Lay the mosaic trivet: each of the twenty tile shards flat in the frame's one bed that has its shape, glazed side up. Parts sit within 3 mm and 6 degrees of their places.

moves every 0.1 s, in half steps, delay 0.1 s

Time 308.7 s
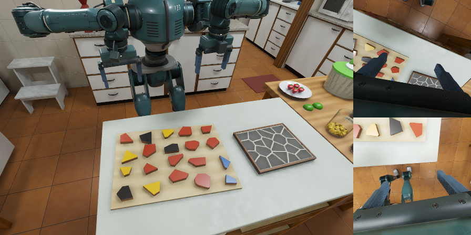C544 R461593385499600500409499459110e389549404 L542586401500600500592500539110e592540458

hold
B501500497
B503500489
B506499477
B510498465
B513497454
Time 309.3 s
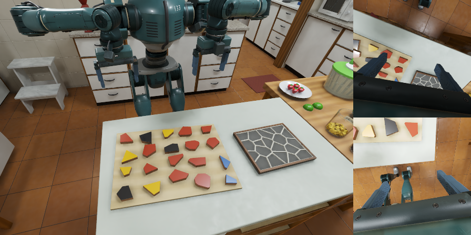C544 R454593385499600500406499465110e384549408 L537586396500600500594500534110e590540449

B515497445
B517497437
B519496430
B520495424
B521495421
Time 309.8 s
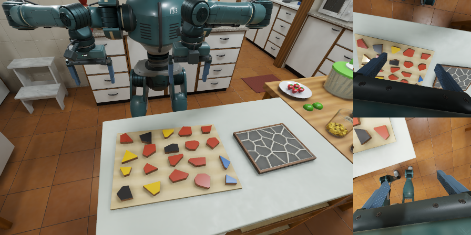C544 R429593385499600500401499488110e366549424 L512586376500600500599500510110e576540415

B521495420
B521495420
B521496422
B520496426
B518496432
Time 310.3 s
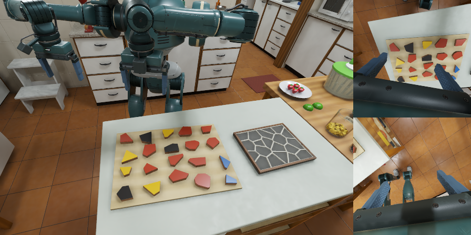C544 R400593394499600500401499517110e351549449 L476586362500600500598500481110e550540381

B517496438
B514497447
B512498457
B509499468
B506499479
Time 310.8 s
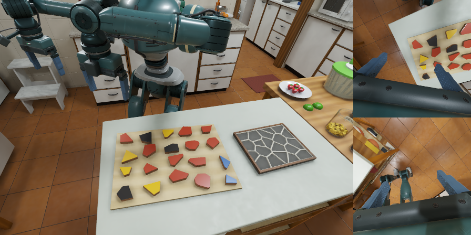C544 R384593403500600500406500534110e345549465 L454586358500600500594500465110e531540365

B502500491
hold
hold
hold
hold
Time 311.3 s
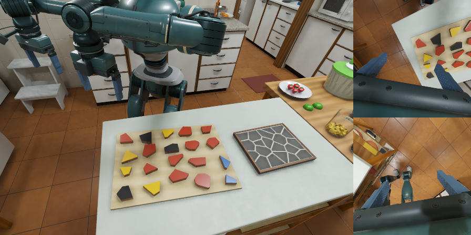C544 R382593405499600500407499536110e345549469 L451586358500600500593500462110e526540362

L510512496500498500500
L523528489500494500460
L544556480500488500460
L559578472500484500460
L569590468500482500461
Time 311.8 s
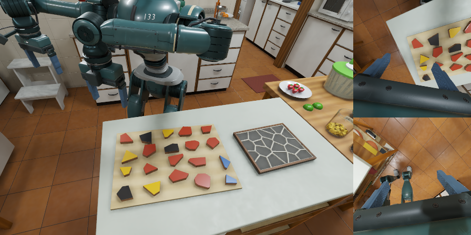C544 R382593405499600500407499536110e345549469 L459597354500600500595500470087e535545361

L570590466500482500500
L572590468500482500500
L570590469500482500500
L569590468500482500500e553536513
L566586468500482500500e546530514
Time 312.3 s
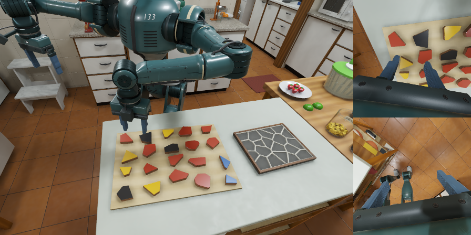C544 R382593405499600500407499536110e345549469 L478621345500600500599500486057e551557363

L552564476500486500500
L531540487500492500500
L513518493
hold
hold
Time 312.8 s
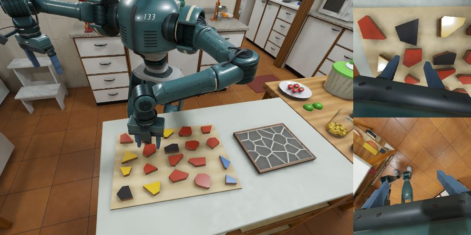C544 R382593405499600500407499536110e345549469 L485631341500600500600500492057e556561365

hold
L501508501
L504518502
L504528502503500500500
L500530500
L500520500500500500500
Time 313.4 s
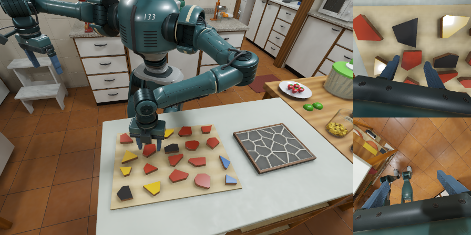C544 R382593405499600500407499536110e345549469 L486636342500600501600500492057e556563365

L500508500499500499497
hold
L500500500500500500500
L500500500500500500497
hold
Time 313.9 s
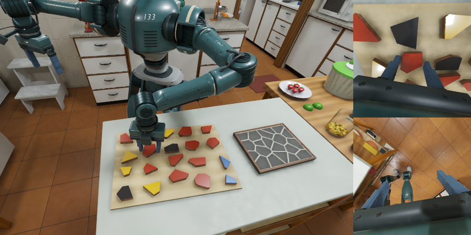C544 R382593405499600500407499536110e345549469 L486637342500600500600500492051e556563365

L500500500500500500497
hold
L500498500500500500497
hold
L500500500500500500497
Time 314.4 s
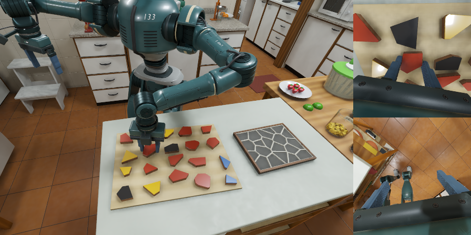C544 R382593405499600500407499536110e345549469 L486637342500600500600500492046e556563365

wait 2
L500498500
L500486500
L500474500
L507462499500492500500
L520454498500482500500
